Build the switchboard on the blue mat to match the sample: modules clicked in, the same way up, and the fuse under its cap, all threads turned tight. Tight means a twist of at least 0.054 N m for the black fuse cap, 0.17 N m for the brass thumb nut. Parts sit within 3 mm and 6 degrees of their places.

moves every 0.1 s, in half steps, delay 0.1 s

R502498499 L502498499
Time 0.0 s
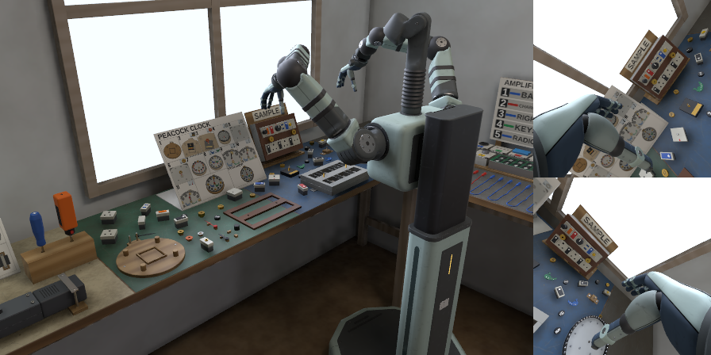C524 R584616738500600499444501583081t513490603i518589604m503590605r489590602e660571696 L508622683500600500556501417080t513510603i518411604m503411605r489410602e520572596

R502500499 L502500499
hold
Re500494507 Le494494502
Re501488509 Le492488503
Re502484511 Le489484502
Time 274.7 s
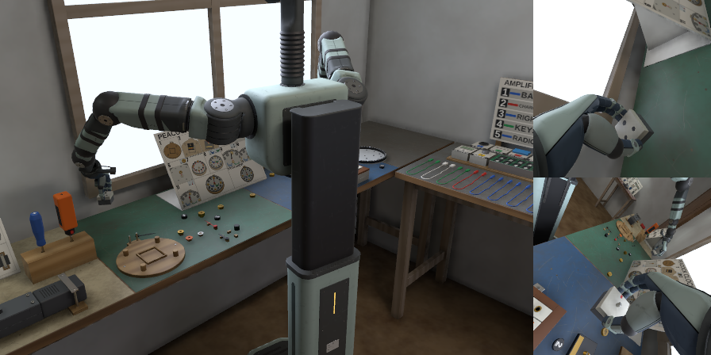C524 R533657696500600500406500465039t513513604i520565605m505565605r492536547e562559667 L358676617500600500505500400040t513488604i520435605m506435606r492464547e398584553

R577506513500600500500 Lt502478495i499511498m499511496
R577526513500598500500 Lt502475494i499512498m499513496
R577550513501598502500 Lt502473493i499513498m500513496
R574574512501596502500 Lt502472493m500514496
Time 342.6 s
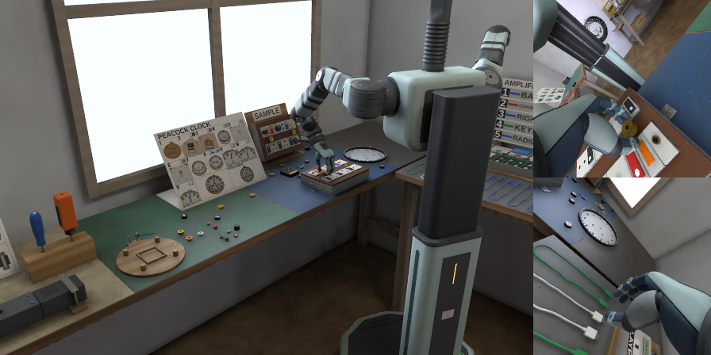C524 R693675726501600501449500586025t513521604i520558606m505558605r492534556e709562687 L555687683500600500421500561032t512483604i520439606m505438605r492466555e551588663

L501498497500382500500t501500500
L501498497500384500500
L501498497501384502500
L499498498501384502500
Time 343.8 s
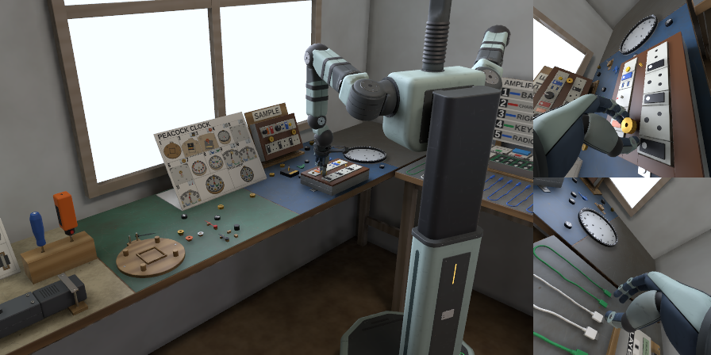C524 R693675726501600501449500586025t513521604i520558606m505558605r492534556e709562687 L555687683500600500511500401030t511482604i520439606m505438605r492466555e549570659

L503500498498432501500
L502502499498426501500t503503501
L498500501501422502500t502502501
L497500499499416503500t500501500
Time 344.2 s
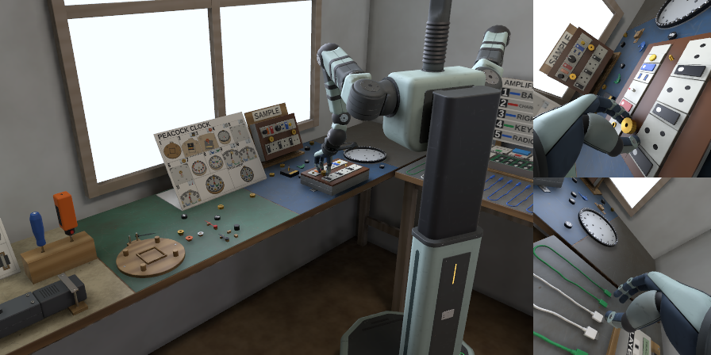C524 R693676726501600501449500586025t513521604i520558606m505558605r492534556e709562687 L556687683501600500559499419032t513483604i520439606m505438605r492466555e560573663

L497500499499402503500t499500500
L499500498499388503500
L499500498499382503500i500499500
L499500498498382501500
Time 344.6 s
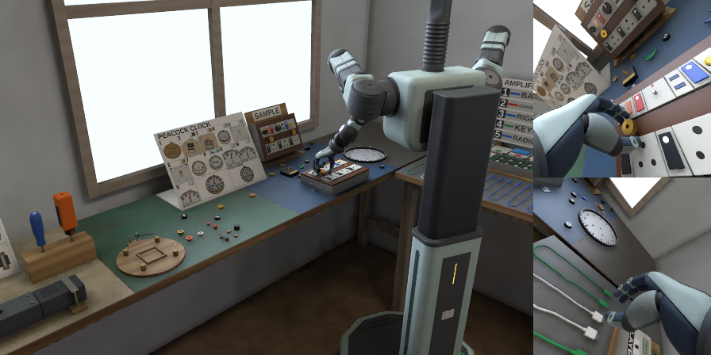C524 R693675726501600501449500586025t513521604i520558606m505558605r492534556e709562687 L556687683500600500598500479032t513484605i520439606m505438605r492466555e566579666

L499500498500382500500
L499500498500386500500
L498500497500396500500e497542502
L501500497500414500500t500497500i500503500m500502500
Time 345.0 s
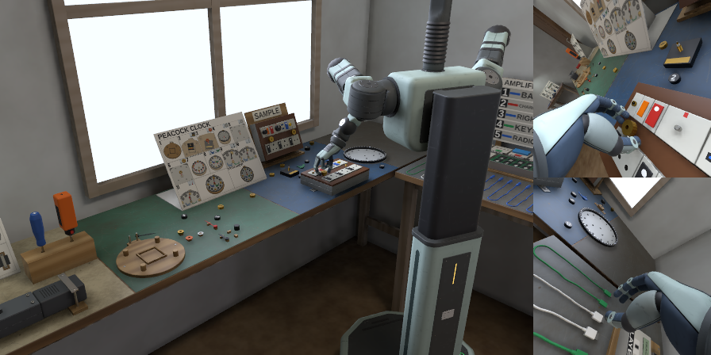C524 R693676726501600501449500586025t513521604i520558606m505558605r492534556e709562687 L556687683500600500580500560033t513484605i520438606m505438605r492466555e565587667

L501500497499452498500t500494500i500506500m500505500
L499498496499484498500m500505500
Lt500495500i500506500m500505500
Lt500495500i500505500m500505500
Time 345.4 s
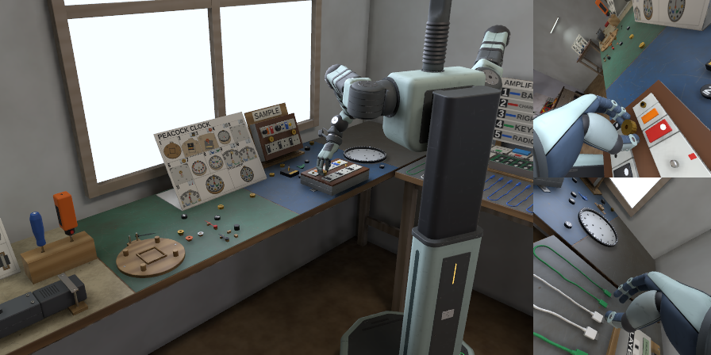C524 R693675726501600501449500586025t513521604i520558606m505558605r492534556e709562687 L556687683500600500557500582023t513479605i520444606m505443605r492466555e564590667

Lt500499500i500501500m500501500
Lt501491497i499504498m500503498r500500499
Lt502481493i499509496m499507496r500500497
L498500497500508500500t502476490i498512495m499510495
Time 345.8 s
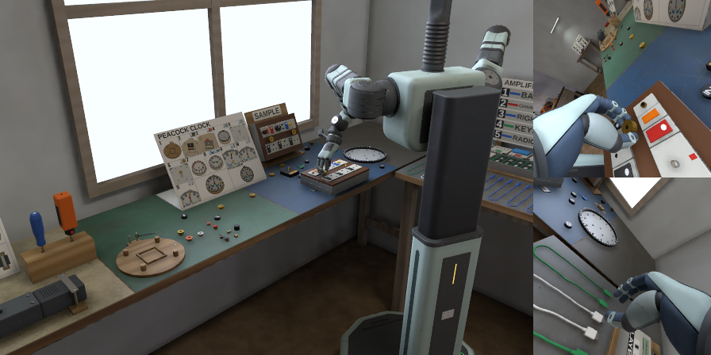C524 R693676726501600501449500586025t513521604i520558606m505558605r492534556e709562687 L556687683500600500558500582017t513476604i520447605m505446604r492466554e564590667

L498500497500534500500t502476490i498512496m499510496
L499498496500566500500t502475490i498512496m500510496r500500498
L498498494502592499500t502474489i499513495m500511495r500500498
L498498494502610499500i499514495r500500498
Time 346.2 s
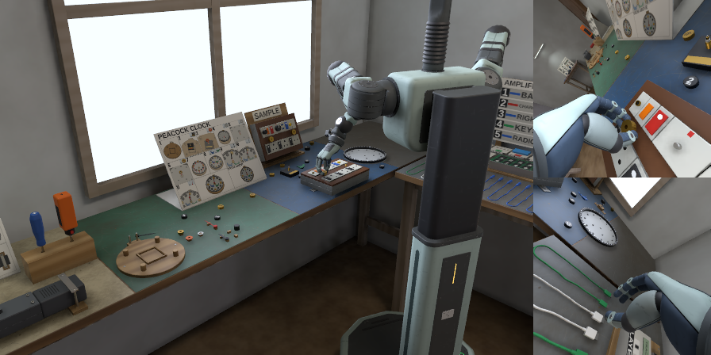C524 R693676726501600501449500586025t513521604i520558606m505558605r492534556e709562687 L556687683500600500587500550015t514475604i519447605m505447604r492466551e566585667

L498498494500616500500r500500498
L498500494500618500500e504468495
L498500494502618499500t501474488r500500498e481474494
L498498494502614499500
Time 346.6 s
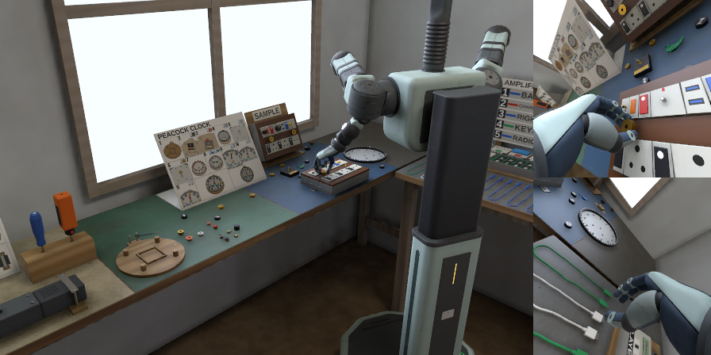C524 R693676726500600501449500586025t513521604i520558606m505558605r492534556e709562687 L556687683500600500594500467015t514474604i521447605m505447604r492466549e567577665

L498498494500602500500
L498498494500590500500t500475489i497513495r500499499
L498500494499582498500
L497500495501574497500
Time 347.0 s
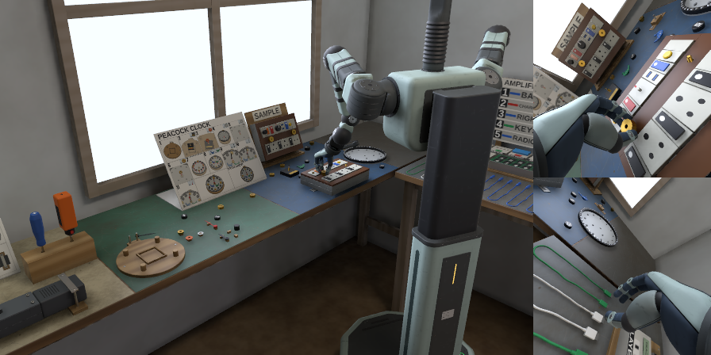C524 R693676726501600501449500586025t513521604i520558606m505558605r492534556e709562687 L556687683500600499552499415015t514474603i520447605m505446604r492465548e558572663

L497498495502570499500
L497498495502568499500i498515494r499499499
L497498495500572500500
L498498497500578500500
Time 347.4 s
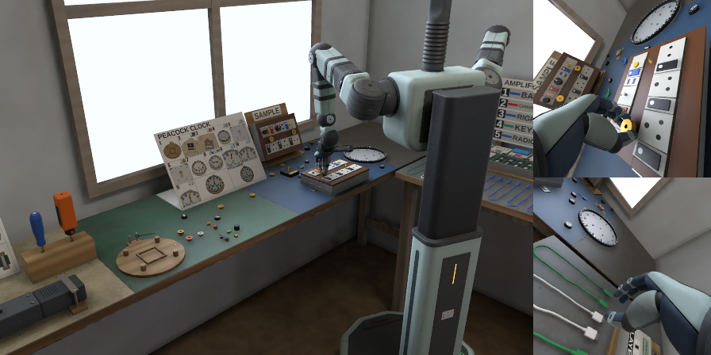C524 R693676726501600501449500586025t513521604i520558606m505558605r492534556e709562687 L556687683500600499504499400015t514474603i520447605m504446604r491464547e546570658

L498498497502584499500
L496498498501596497500
L496496498501610497500
L498496497502618499500
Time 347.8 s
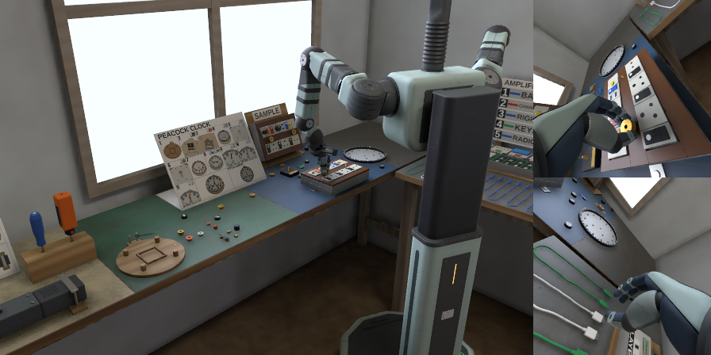C524 R693675726501600501449499586025t513521604i520558606m505558605r492534556e709562687 L556687683500600499440499420015t513474603i520447605m504446604r491464547e540574656

L498498497502620499500
L499496498502620499500
L499496498500618500500
L499498498500618500500
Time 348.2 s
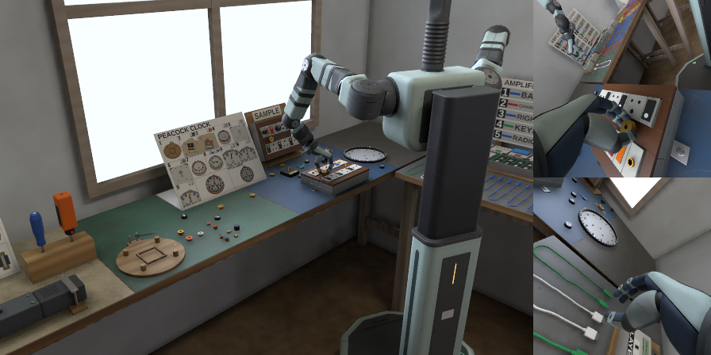C524 R693675726501600501449500586025t513521604i520558606m505558605r492534556e709562687 L555687683500600500400500495015t513474603i519447605m504446604r491464547e545581660

L501496497500618500500
L501496497500618500500
L501498497500616500500
L499496496500606500500t499475489i498514495
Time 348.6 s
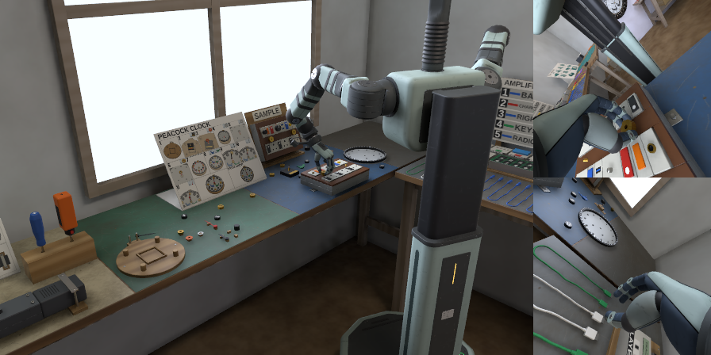C524 R693676726501600501449500586025t513521604i520558606m505558605r492534556e709562687 L555687684500600501431500573014t515474604i519447605m504447604r491464547e555591665

L499496496500594500500
L499496496498560501500t495475489m501510496
L498496494498524501500
Lt495475489i499517494m501508496
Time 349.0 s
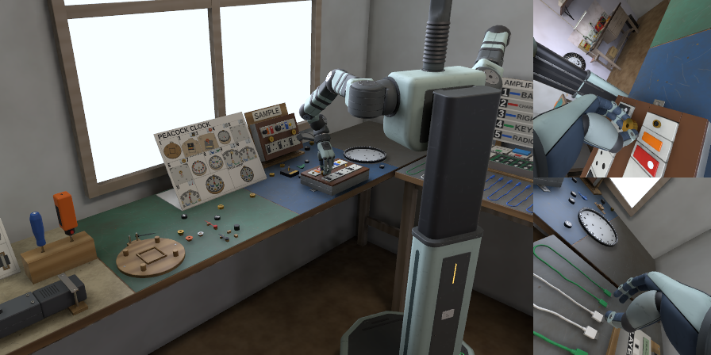C524 R694676726500600501449500586025t513521604i520558606m505558605r492534556e709562687 L556687684500600500471500596014t515474604i518445605m505449604r491464547e565594667

L493498493500500500500t495476490i499516494m500507496
hold
Lt497481493i499513496m500506498
Lt499492497i500506498m500502499
Lt501500500i500499500m501500500
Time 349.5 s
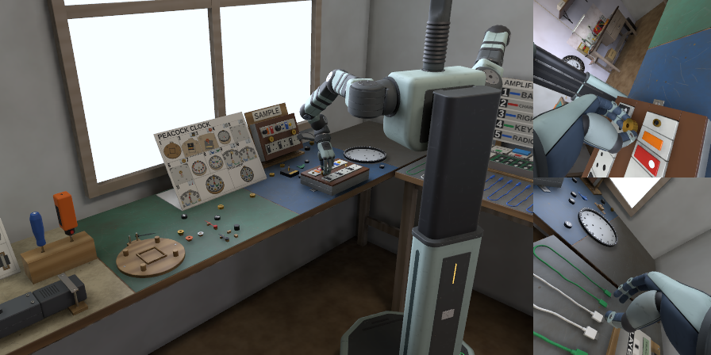C524 R693676726501600501449500586025t513521604i520558606m505558605r492534556e709562687 L556687684501600500472501596016t514475604i518445605m504449604r491464547e565594667

Lt501500500m500499500
Lt501500500i500499500m500499500
L497498495t500500499i500499500m500499500
Lt500501500i500498500m500498500
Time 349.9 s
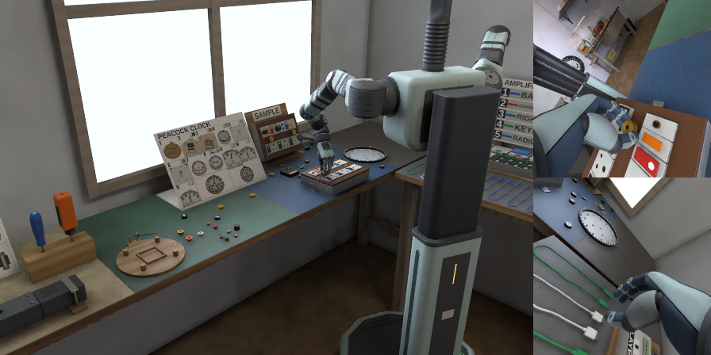C524 R693675726501600501449500586025t513521604i520558606m505558605r492534556e709562687 L556687683500600499472501596020t514477604i518443605m505446604r491464547e565594667

Lt500505500i500494500m501493500r500501502
Lt499507500i501495500m501491500r500501504
Lt499505500i501497500r501502505
L501500497500498500500m500498501r501501505
L501500497500476500500t499501501r500501504
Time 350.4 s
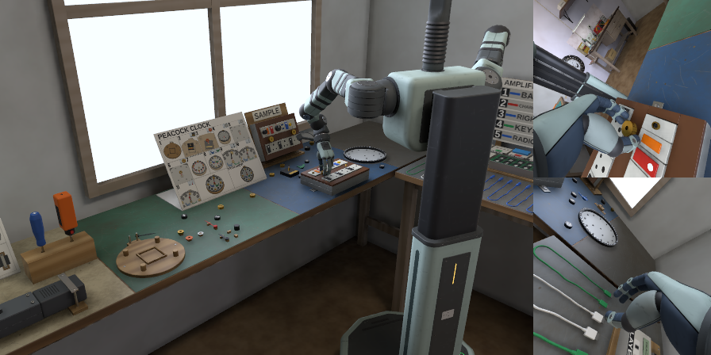C524 R693675726501600501449500586025t513521604i520558606m505558605r492534556e709562687 L555687683500600499471501596031t513482604i519438605m505438605r491466551e565594667

L499500496500446500500r500500503
L497500495501418502500
L495500493500400500500t501501501
L498500494502392499500r500500501
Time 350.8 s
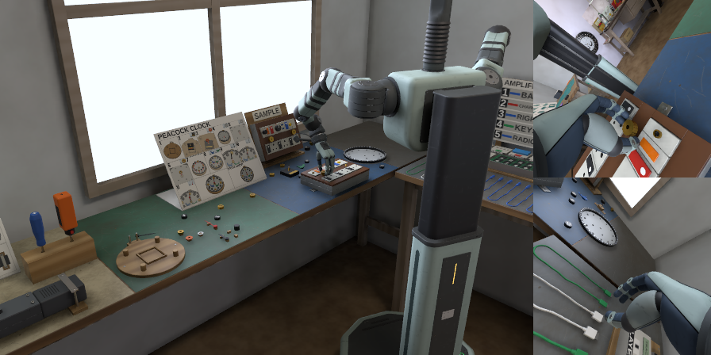C524 R693676726501600501449500586025t513521604i520558606m505558605r492534556e709562687 L556687684499600500433500574032t511483604i519438605m505438605r492466555e554590664

L499500496500390500500t503501500
L499500496500388500500
L501500497500388500500t501500500
L501498497500390500500
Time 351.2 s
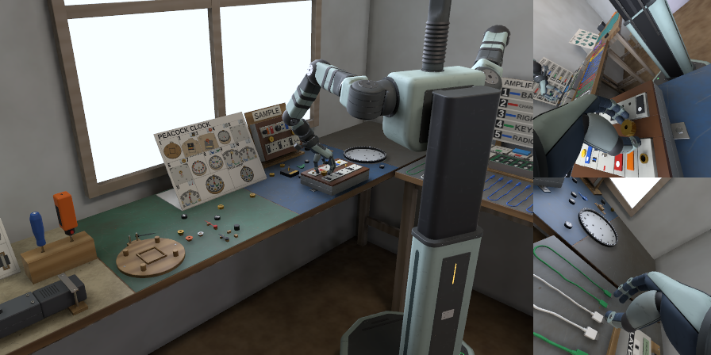C524 R693675726501600501449500586025t513521604i520558606m505558605r492534556e709562687 L555687683500600500400500502033t513484605i519438605m505438605r492466556e545581660

L499498496500390500500
L501498497503392501500
L499498498501392502500
L499498498500400500500
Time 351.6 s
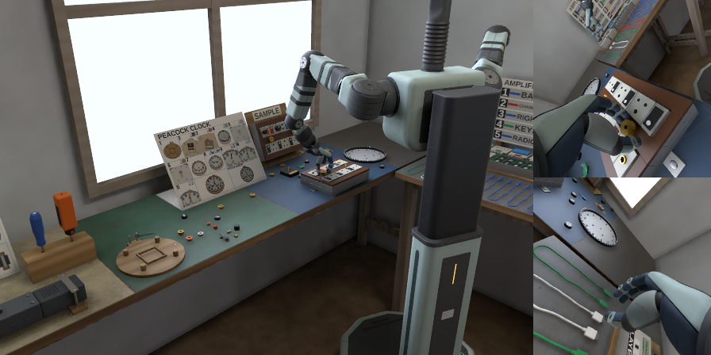C524 R693675726501600501449500586025t513521604i520558606m505558605r492534556e709562687 L556687683500600500429500429032t513484605i519438605m505438605r492466556e540574656

L499500498501412502500
L499500498501444502500
L500498500503478501500
hold
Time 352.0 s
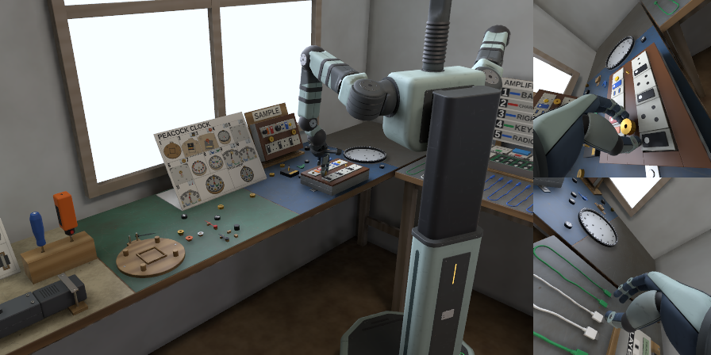C524 R693676726501600501449500586025t513521604i520558606m505558605r492534556e709562687 L556687683500600500475500403032t513484605i519438605m505438605r492466556e541572656

hold
hold
hold
hold
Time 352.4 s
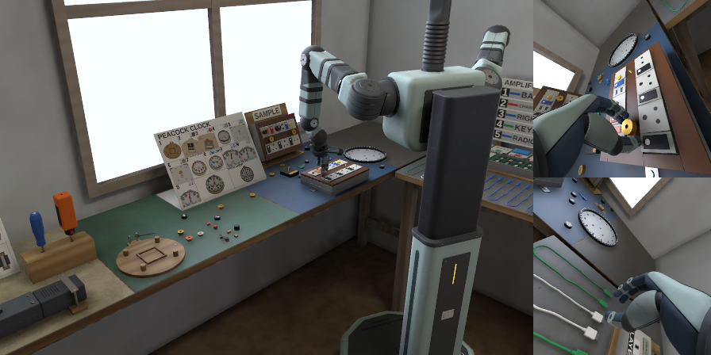C524 R693675726501600501449500586025t513521604i520558606m505558605r492534556e709562687 L556687683500600500475500403032t513484605i519438605m505438605r492466556e541572656

L499502498
L499502498
hold
Lt499499499
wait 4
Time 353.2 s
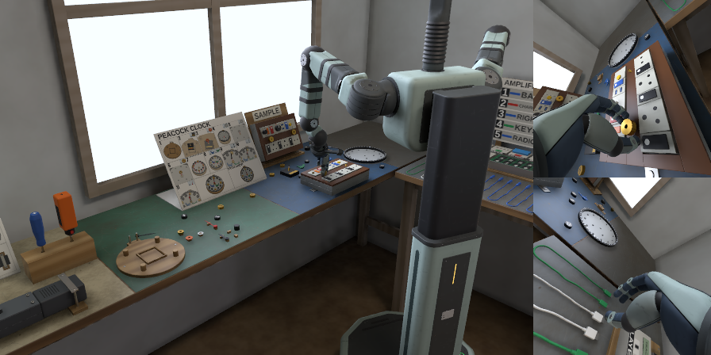C524 R693675726501600501449500586025t513521604i520558606m505558605r492534556e709562687 L556687683500600500475500403031t512483604i519438605m505439605r492466556e541572656

Lm500499500
Lt500498501i500503500m500503500
Lt500495501i500506500m500507500
L501498497t500491500i500509500m500510500
Lt500494500i500505500m500505500
Lt500494500i500506500m500501500
L499500496t501496499i500503499m500503499
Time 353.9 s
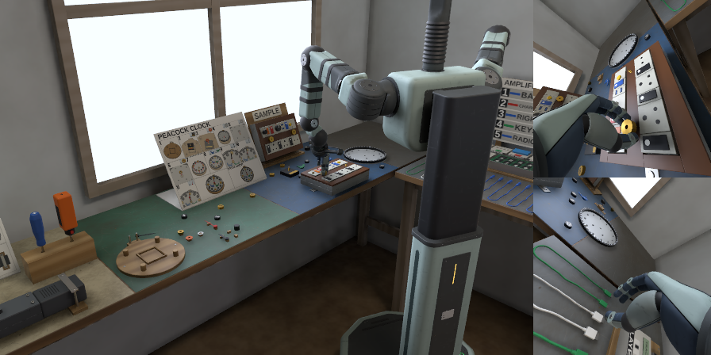C524 R693676726501600501449500586025t513521604i520558606m505558605r492534556e709562687 L556687683500600500475500403019t512477605i520445606m505445606r492466556e541572656

Lt502483494i499509497m500510496r500500498
Lt504472487i498514494m499516492
L499500496499504498500t504471486i498516494m499516492r500500497
L501498497500516500500t505469485i497517493m499517492
L501498497500534500500r500500498
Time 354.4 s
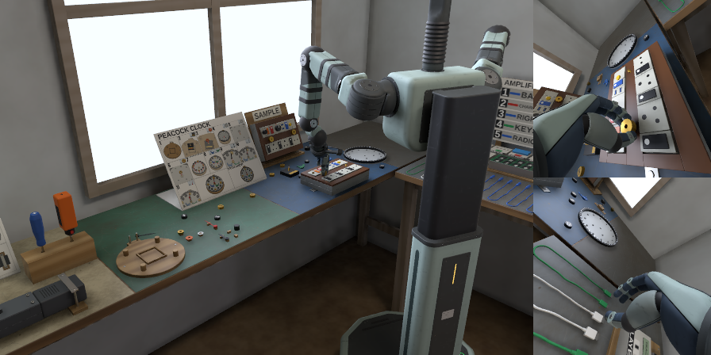C524 R693675726501600501449500586025t513521604i520558606m505558605r492534556e709562687 L556687683500600500470500405014t512474604i520446605m504447605r492466553e541572656

L499498498500556500500m500516492r500500498
L498498497500574500500i499518493m501515493r500500498
L499498496500586500500
L501498494499588498500t498470485m500513493r500500498
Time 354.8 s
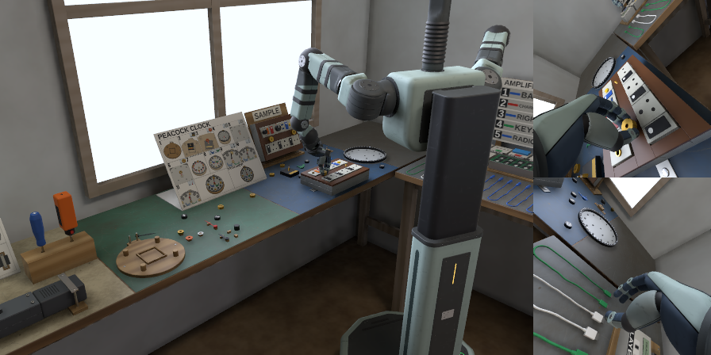C524 R693675726501600501449500586025t513521604i520558606m505558605r492534556e709562687 L555688684499600500428500430012t520473604i521445605m505450605r492466551e540575656

L503498493499586498500t494472486r500500498
L502496492500576500500
L502496492500556500500t489474487i496520492m501510494r500499498
L502496492500536500500t487475488
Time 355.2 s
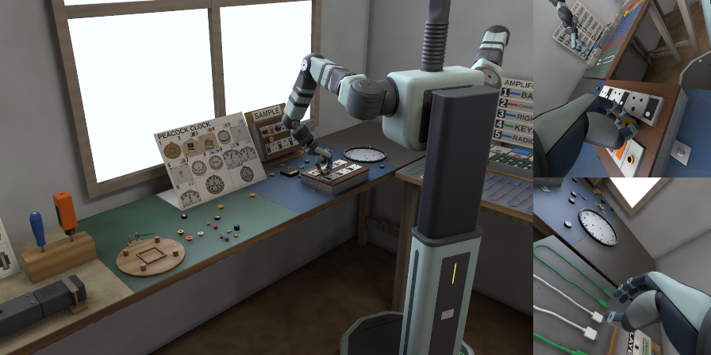C524 R693676727501600501449500586025t513521604i520558606m505558605r492534556e709562687 L555688684500600500403500476009t524470603i521445606m503452604r492466548e543579659

hold
Lt485476488m502509495r500499499
L502496492499502498500
Lt483477488r500499500
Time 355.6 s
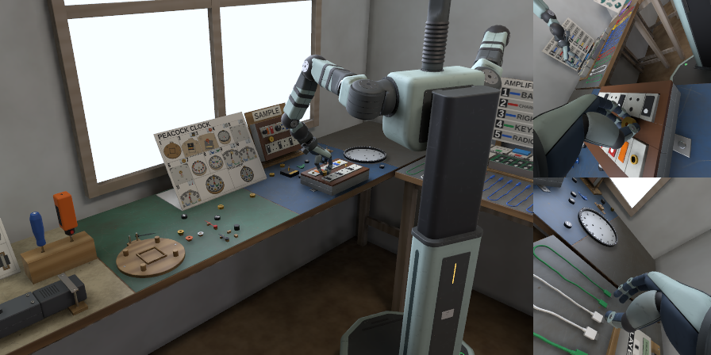C524 R693676727501600501449500586025t513521604i520558606m505558605r492534556e709562687 L555688684500600501402500483009t524470603i520444606m503452604r492465547e543580659

hold
Lt490485494i499513496m501505497
Lt498497499i500502499m500501499
Lt500501500i500499500m500499500
hold
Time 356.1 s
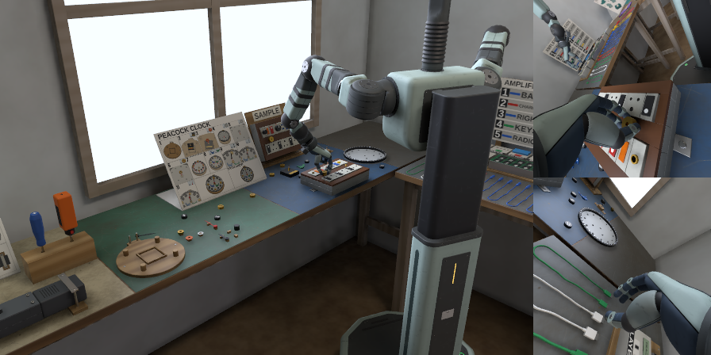C524 R693676727501600501449500586025t513521604i520558606m505558605r492534556e709562687 L555688684500600501401500483011t525471603i520443606m503452604r492464547e543580659

Lt499501500i499500500m500499500
Lt499501500i499500500m500498500
Lt499504500i500497500m500495500
Lt493510501i500493499m501487500r500501503
Lt491510501i500493499m501484500r500501504
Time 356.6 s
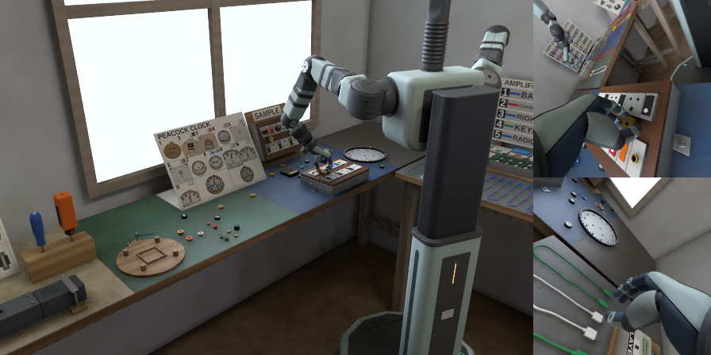C524 R693676726501600501449500586025t513521604i520558606m505558605r492534556e709562687 L555687684500600500401500484021t523476603i520439606m502446604r492464548e543580659

Lt491507501i500496499m504487500r500501504
Li500501500m502497501r500501505
Lt497501501i500503501m501502501r500501504
L499496498i500503501
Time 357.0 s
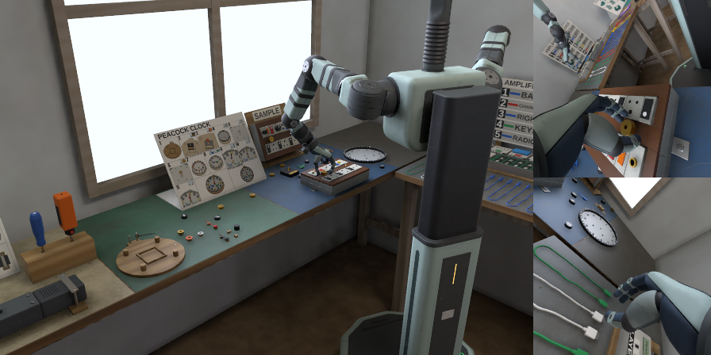C524 R693675726501600501449500586025t513521604i520558606m505558605r492534556e709562687 L555687683500600500401500483034t514483604i520436605m505436605r492466554e543580659

L499486498t498500500m500502500
L501470497t499500500r500500501
L501454497
L498448497
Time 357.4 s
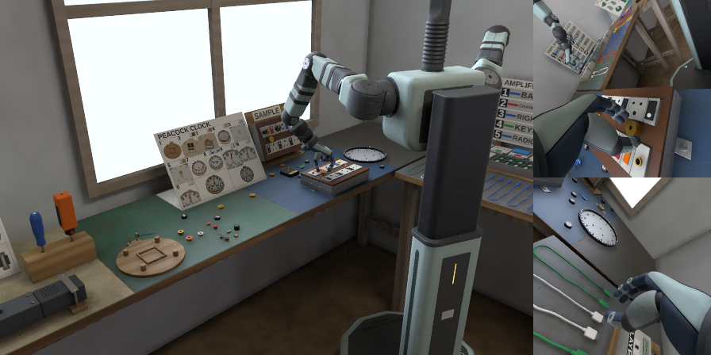C524 R693675726501600501449500586025t513521604i520558606m505558605r492534556e709562687 L555682683500600500401500483032t513483605i520438606m505438605r492466555e544575659

L498454497
L499468498
hold
L499496498
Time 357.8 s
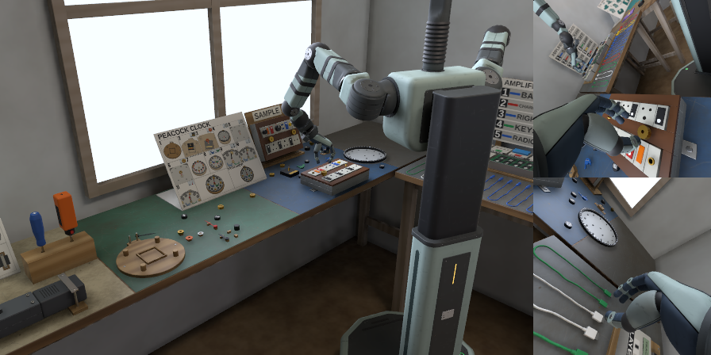C524 R693675726501600501449500586025t513521604i520558606m505558605r492534556e709562687 L555675683500600500401500483032t513483605i520438606m505438605r492466555e545569657

hold
hold
B501500502
B503500510
B508500523
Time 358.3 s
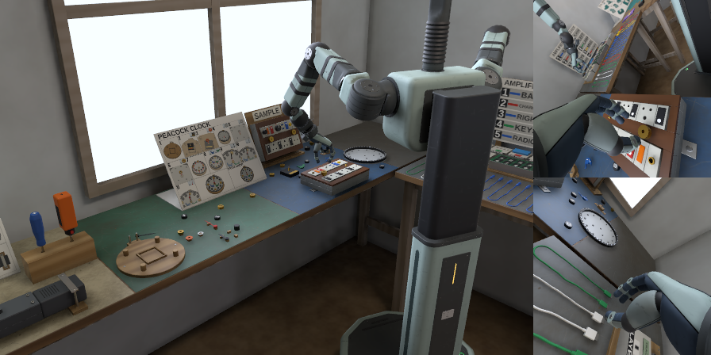C524 R691675728500600501447499585025t513521604i520558606m505558605r492534556e708562689 L553675682500600500402500481032t513483605i520438606m505438605r492466555e544569657

B513500537
L496502501500500500500 B517500549
B521500560
B524500568
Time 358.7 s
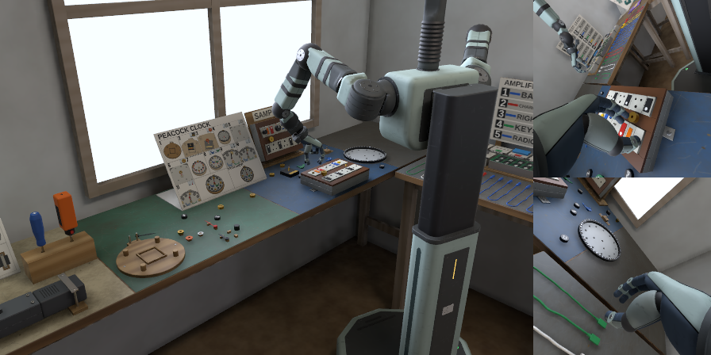C524 R670676741500600501436500577025t513521604i520558606m505558605r492534556e692562705 L540675678500600500405500469032t513483605i520438606m505438605r492466555e534570651

B525500573
B526501576
B526501576
B525501573
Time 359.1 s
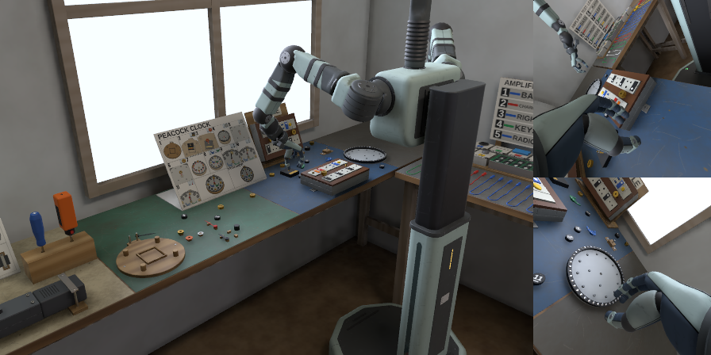C524 R633676756500600501421500561025t513521604i520558606m505558605r492534556e662562726 L520675666500600500414500449032t513483605i520438606m505438605r492466555e520569638

B524500569
B522500561
B518500551
B513500539
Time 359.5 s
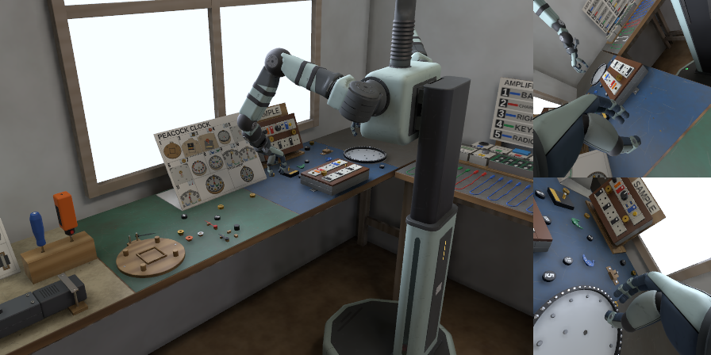C524 R599676763500600501411500546025t513521604i520558606m505558605r492534556e634562738 L505675653500600500425500434032t513483605i520438606m505438605r492466555e510569626

B509500526
B504500512
hold
hold
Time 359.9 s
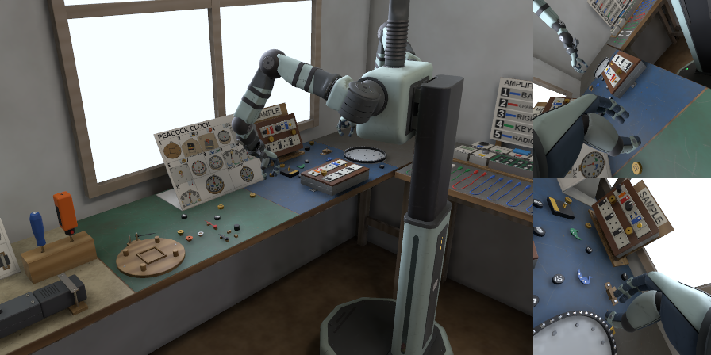C524 R591675763500600501409500541025t513521604i520558606m505558605r492534556e626562740 L501675649500600500428500430032t513483605i520438606m505438605r492466555e508569622

hold
hold
hold
hold
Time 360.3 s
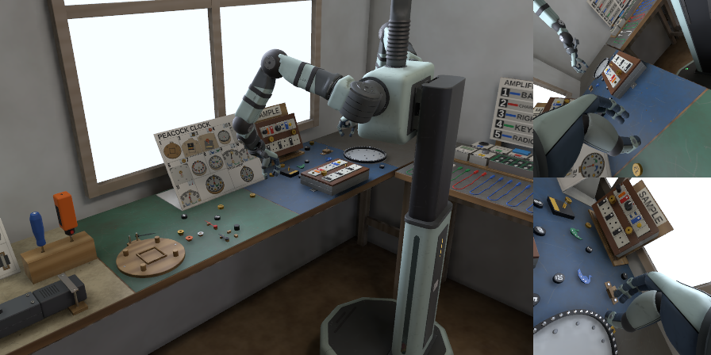C524 R591676763500600501409500542025t513521604i520558606m505558605r492534556e626562740 L502675649500600500428500430032t513483605i520438606m505438605r492466555e508569622

hold
hold
Ri500501500m500499500
Rt499495501i499507501m500494497
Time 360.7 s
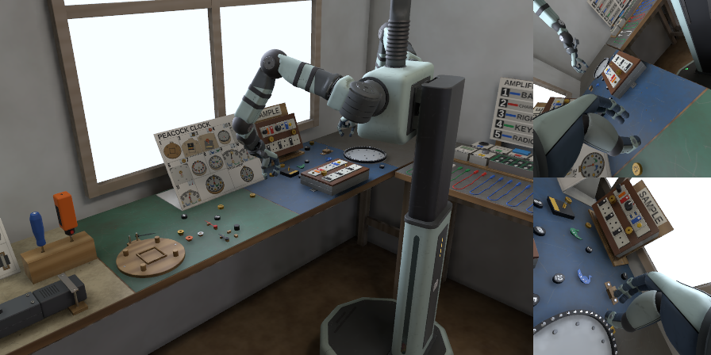C524 R591675763500600501409500542025t513521604i520558606m505558605r492534556e626562740 L502675649500600500428500430032t513483605i520438606m505438605r492466555e508569622

Rt499484502i497518501m499485485
Rt500475500i497525499m500479468
Rt500475498i494523497m501485466
Rt500483497m501495475
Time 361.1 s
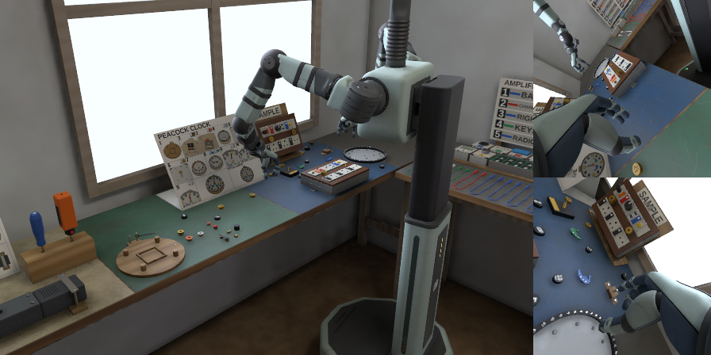C524 R591675763500600501409500542049t513498605i516583606m505536575r492534556e626562740 L502675649500600500428500430032t513483605i520438606m505438605r492466555e508569622

hold
Rm500501495
Rm500500498
R497498499500506500500t500507501i499498501 L497500492500494500500
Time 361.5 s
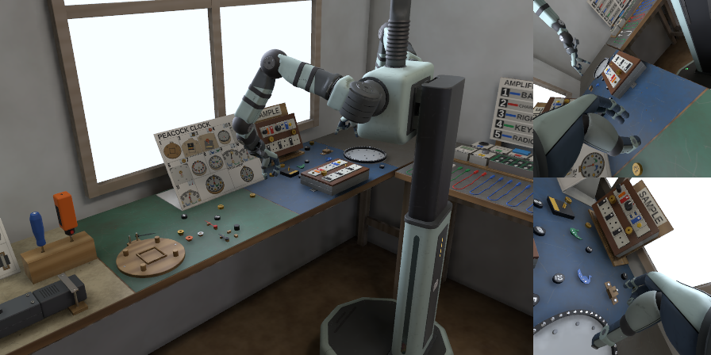C524 R591675763500600501409500542061t512490603i513589604m505537563r492534556e626562740 L502675649500600500428500430032t513483605i520438606m505438605r492466555e508569622

R491498504500522500500t500511501i499494501 L489498476500480500500
R481496511500542500500t500513501i500491501 L474498452500462500500
R468494517500564500500t500511500i500490500 L459498426500440500500
R460494523500580500500t500511500i500490500 L448498410500426500500
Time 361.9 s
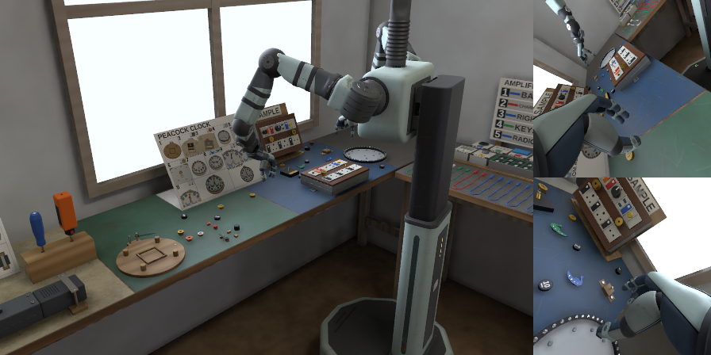C524 R587675766500600500425500566042t512503604i513579605m505537563r492534556e621560738 L497675641500600500450500414032t513483605i520438606m505438605r492466555e505567614

R457498525500586500500t500511500i500490500 L444498405500420500500
R458504527501586502500t500511500i500490500 L445498407501420502500
R457518530501588502500t500511500i500489500 L447504405498418501500
R455540533498594501500t500508500i500489500 L443514400498412501500
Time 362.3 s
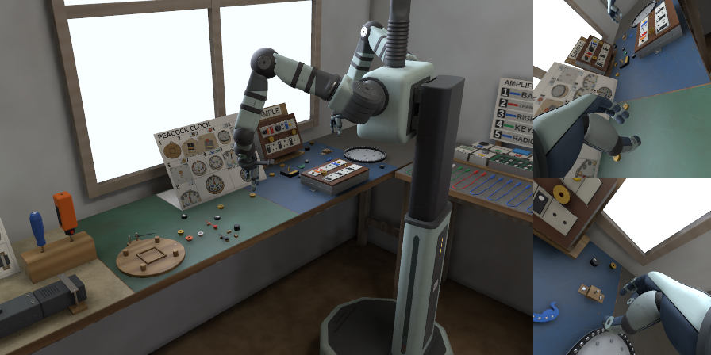C524 R578677772500600500478500598023t512516605i513566605m505537563r492534556e602563734 L485675620500600500507500400032t513483605i520438606m505438605r492466555e501564596

R460552530500588500500t500507500i500489500 L443532403500414500500
R470546520500570500500t501505499i501493499m500500499r500500499 L449556412500422500500
R482530510500544500500t500499500i500500501m500501500r499500500 L461564430498440501500
R495514503t500501500i500499500m500500501r499500500 L477552453499460503500
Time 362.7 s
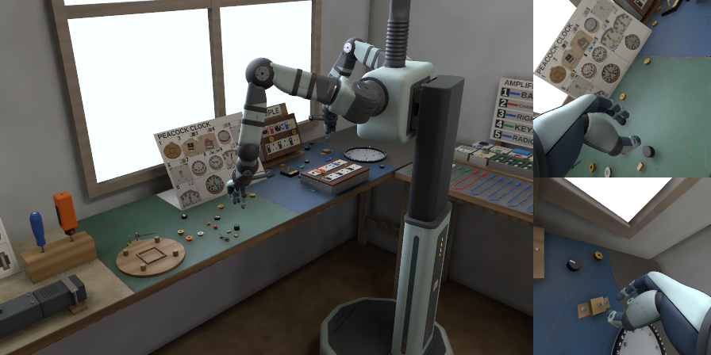C524 R570686777500600500530500595013t513522604i513558606m505537562r491534555e589578731 L473687601501600500562499422032t513483605i520438606m505438605r492466555e497572583

R503504501500504500500t501507498i501493498m500500499r500500499 L489532474499476503500
Rt502521493i503478492m500500497r501500498 L498514489
Rt500500501i499500500m500500501r501500500
Rt500504499i500497499m500499500r500500499
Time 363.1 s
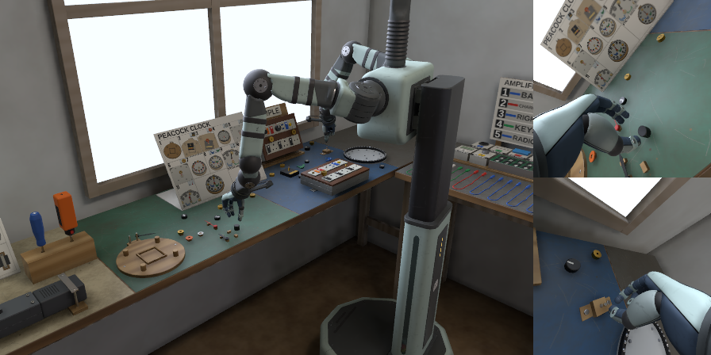C524 R571686777500600500530500595000t514534601i514545602m505537561r492534554e588579731 L472690598500600500568500426032t513483605i520438606m505438605r492466555e497577581

Rt499490503i498510504m500500502r500500501
Ri499506502
hold
Rr500500501 L504496502
